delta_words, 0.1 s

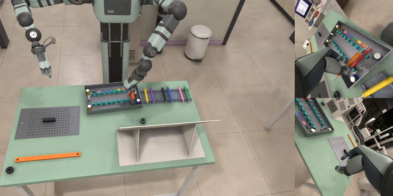R -413 908 875, 0 100 0, 46 0 -89, 13, tips 12 21 104, 12 58 106, 5 37 62, -8 33 55. L 16 968 854, 23 97 5, 95 -24 22, 2, tips 13 -28 105, 13 -48 106, 5 -38 54, -8 -35 49. Base. Camera 1048, 8 77 64, 99 -11 0

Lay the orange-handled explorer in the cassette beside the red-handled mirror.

R right 0 close 1t500500500i500500500m500500500r500500499 L left 31 down 17 away 11 tipaway 0 close 2t501490497i501509497m500500500r500500500 B500500500
